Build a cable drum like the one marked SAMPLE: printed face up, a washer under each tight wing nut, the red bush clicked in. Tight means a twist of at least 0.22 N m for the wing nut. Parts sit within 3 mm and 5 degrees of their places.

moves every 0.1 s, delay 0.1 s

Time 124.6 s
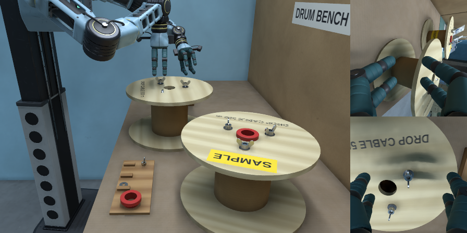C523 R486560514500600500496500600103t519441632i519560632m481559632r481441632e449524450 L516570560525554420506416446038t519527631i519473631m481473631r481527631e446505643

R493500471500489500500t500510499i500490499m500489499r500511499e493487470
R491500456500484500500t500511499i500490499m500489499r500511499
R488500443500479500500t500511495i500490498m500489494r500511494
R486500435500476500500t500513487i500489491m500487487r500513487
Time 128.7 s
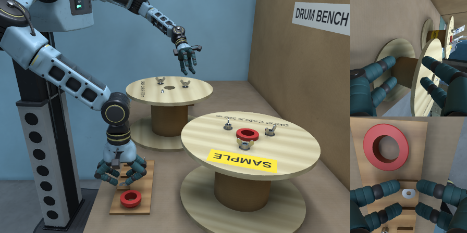C523 R466616408499600500400499491017t519483608i519516608m481516608r481484608e407511410 L516570560525554420506416445038t519527631i519473631m481473631r481527631e447505643

R499514500t500499501
R499512500
R499510501
R499506501
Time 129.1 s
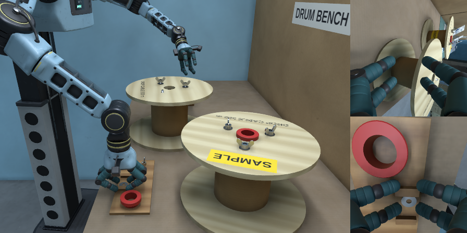C523 R466620408500600500400500492019t519482609i519518608m481517609r481483609e409514411 L516570560525554420506416445038t519527631i519473631m481473631r481527631e447505643

hold
hold
hold
R499500500t500505500i500496500m500495500r500504500
R499501499
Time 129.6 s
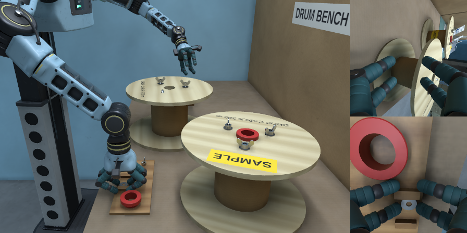C523 R466621408500600500400500492018t519483609i519517609m481517609r481483609e409514412 L516570560525554420506416445038t519527631i519473631m481473631r481527631e447505643

Ri500496500r500504500
Rt500503498i500495497m500495497r500506497
R499500500t500506495i500490493m500489492r500511492
R499499500t500507494i500488491m500486489r500514489
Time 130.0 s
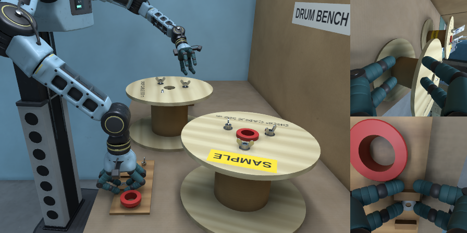C523 R466621408500600500400500492005t519489607i519510606m481514609r481485609e409514412 L516570560525554420506416445038t519527631i519473631m481473631r481527631e447505643

R499494501t500504497i500493495m500487491r500513491
R499486501t500496504i500506506m500498500r500502500
R501476505i500508507r500503500
R503469511
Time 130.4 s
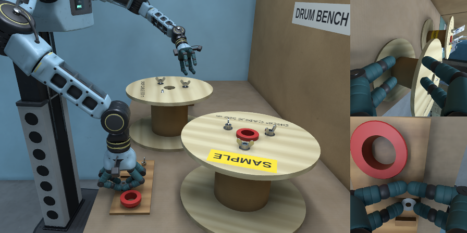C523 R466618408500600500400500492004t519489608i519509607m481514610r481485610e408512410 L516570560525554420506416445038t519527631i519473631m481473631r481527631e447505643

R507462523m500497499r500504499
R510457535t500499501
R513453544m500496499r500504499
R514450549m500496498r500504498
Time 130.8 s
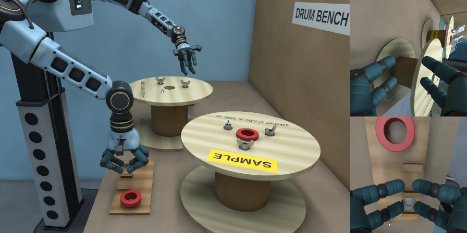C523 R469605418501600500400501492009t519487609i519512609m481515610r481486610e406506408 L516570560525554420506416445038t519527631i519473631m481473631r481527631e447505643

R515449551m500495498r500505498
R516449552m500495497r500505497
R516449553
R517449553
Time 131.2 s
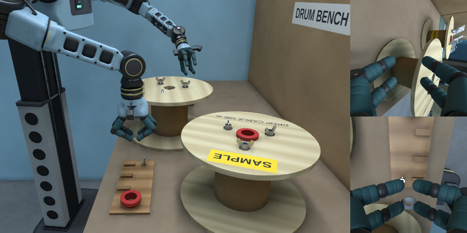C523 R474588434501600500400501492009t519487609i519513609m481514611r481486611e408504408 L516570560525554420506416445038t519527631i519473631m481473631r481527631e447505643

R517453555m500494496r500506496
R518457558
R519464562r500506495
R520472565m500493495r500507495
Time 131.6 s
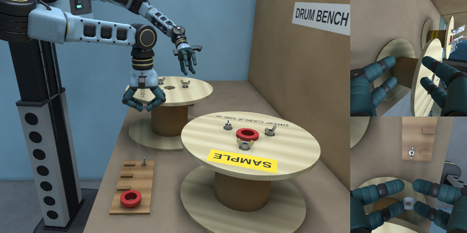C523 R480574452501600500400501492009t519487609i519513609m481514611r481486611e416508411 L516570560525554420506416445038t519527631i519473631m481473631r481527631e447505643

R520481567e548520529
R520488566r500507495
R518493559m500492494r500507494
R514497550m500496497r500504496
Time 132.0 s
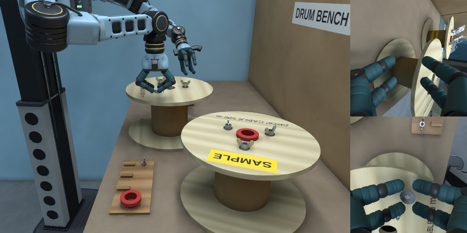C523 R487569474500600500400500492009t519487609i519513609m481509607r481491607e431514421 L516570560525554420506416445038t519527631i519473631m481473631r481527631e447505643

R510498536m500502502r500498502
R506499524m500504503r500496503
R503499513r500496503
hold
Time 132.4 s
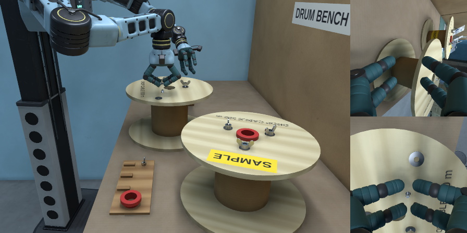C523 R490569484500600500400500492009t519487609i519513609m481511608r481489608e437517427 L516570560525554420506416445038t519527631i519473631m481473631r481527631e446505643

hold
R499500500
Rm500501500
hold
hold
hold
R498500499
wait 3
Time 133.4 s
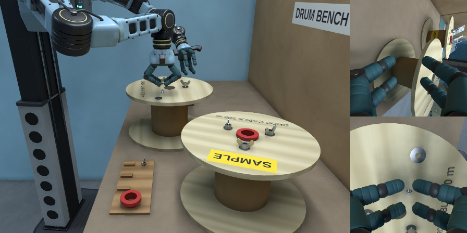C523 R490569484500600500400500492009t519487609i519513609m481513609r481488609e437517427 L516570560525554420506416445038t519527631i519473631m481473631r481527631e446505643

R498500493t500494500i500506500m500506500r500494500
R497501485t500493500i500508500m500508500r500492500
R495502474500499500500i500506500
R494504465m500503500
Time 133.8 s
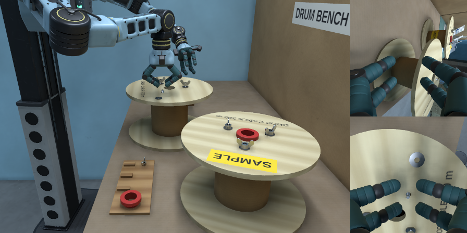C523 R489569480500600500400500492022t519481609i519519609m481519609r481481609e435516425 L516570560525554420506416446038t519527631i519473631m481473631r481527631e446505643

R493506462
R494508464500499500500
R495511473
R497515484
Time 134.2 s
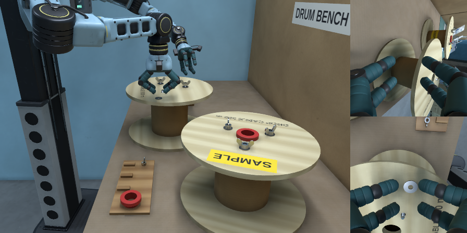C523 R487572469500600500400500491023t519480609i519520609m481520609r481480609e429514419 L516570560525554420506416445038t519527631i519473631m481473631r481527631e446505643

R498516492
R499514498
R498509499
R498505500
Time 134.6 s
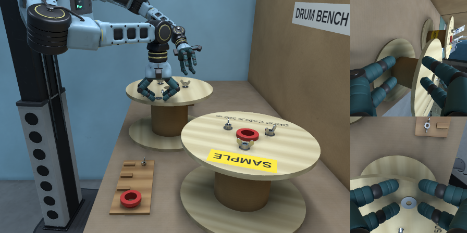C523 R487577467500600500400500491023t519480609i519520609m481520609r481480609e428514419 L516570560525554420506416445038t519527631i519473631m481473631r481527631e446505643

hold
R499500500
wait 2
R499500501t500505500i500495500m500495500r500505500
hold
